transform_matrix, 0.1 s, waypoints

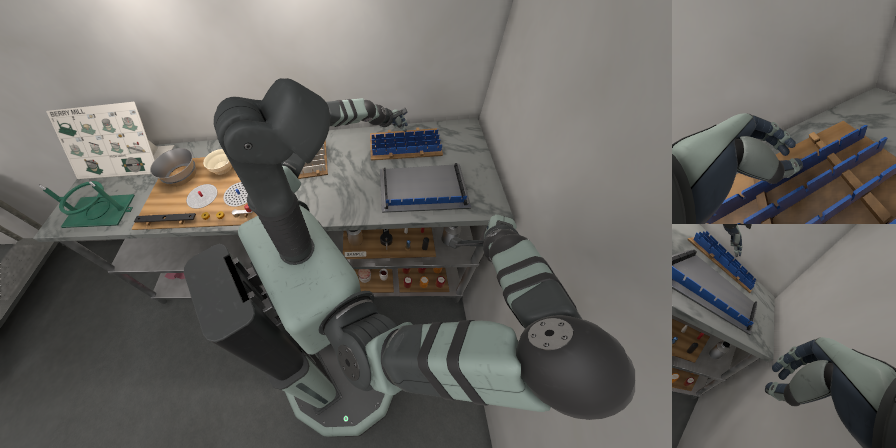R 482 -133 184, 14 9 -99, 85 49 17, 14, tips 13 26 105, 20 53 106, 5 52 106, -9 34 55. L 701 463 65, 47 -32 -82, -57 -82 -1, 14, tips 13 -26 104, 20 -53 105, 5 -52 106, -8 -34 56. Base. Camera 20 -328 862, 21 55 -81, 85 -51 -13
right matrix: -0.502 0.853 0.145 0.482 0.865 0.494 0.085 -0.133 0.001 0.168 -0.986 0.184; gripper: 0.014; thumb: 0.013 0.026 0.105; index: 0.020 0.053 0.106; middle: 0.005 0.052 0.106; ring: -0.009 0.034 0.055
left matrix: 0.671 -0.571 0.473 0.701 -0.473 -0.821 -0.319 0.463 0.571 -0.010 -0.821 0.065; gripper: 0.014; thumb: 0.013 -0.026 0.104; index: 0.020 -0.053 0.105; middle: 0.005 -0.052 0.106; ring: -0.008 -0.034 0.056
base: 0.000 0.000 0.000

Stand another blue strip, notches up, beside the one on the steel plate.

right matrix: -0.503 0.853 0.136 0.482 0.864 0.495 0.088 -0.134 0.008 0.162 -0.987 0.184; gripper: 0.013; thumb: 0.012 0.026 0.105; middle: 0.005 0.052 0.105
left matrix: 0.672 -0.570 0.472 0.700 -0.467 -0.822 -0.328 0.463 0.575 0.000 -0.818 0.035; gripper: 0.006; thumb: 0.013 -0.031 0.104; index: 0.020 -0.048 0.105; middle: 0.005 -0.046 0.106
base: 0.000 0.000 0.001
